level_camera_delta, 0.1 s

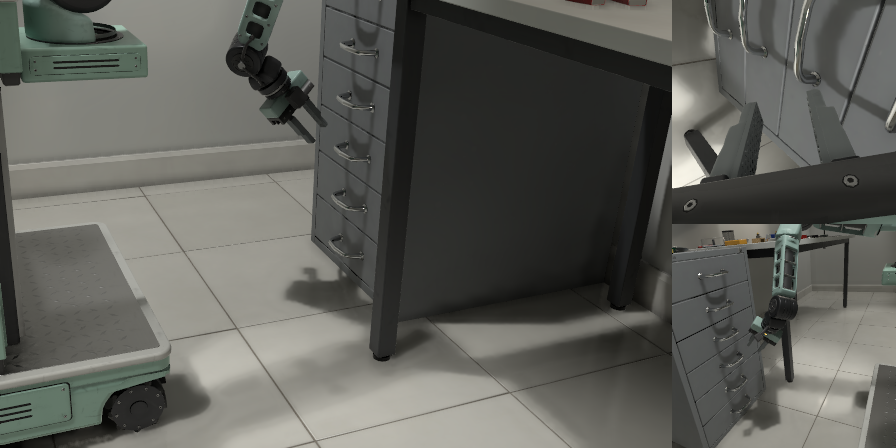R -18 505 1716, 63 74 21, 51 -61 60, 37. Camera 619, 2 39 92, 100 -5 0

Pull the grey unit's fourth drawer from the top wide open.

R508509527525510488500
